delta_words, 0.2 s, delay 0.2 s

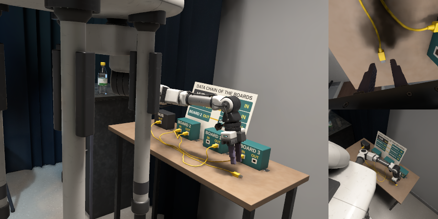R 318 433 1051, 18 97 -18, 71 0 70, 31. Camera 499, 2 23 97, 100 -7 0

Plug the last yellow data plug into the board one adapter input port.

R right 7 near 12 tipaway 0
